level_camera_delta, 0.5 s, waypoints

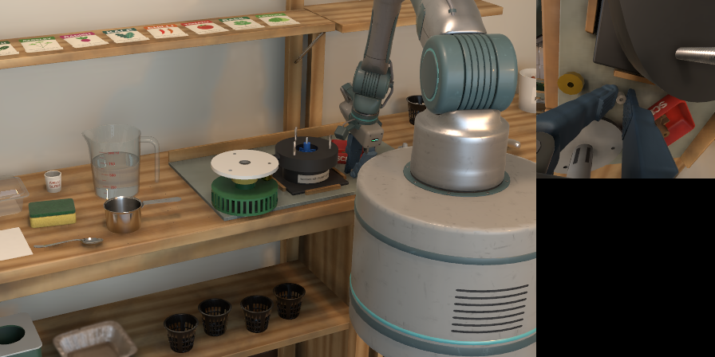R 216 846 1966, -10 97 22, -42 -24 87, 14. Base. Camera 867, 1 41 91, 100 -2 0

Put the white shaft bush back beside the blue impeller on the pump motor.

R490398497500500500495 B500500500
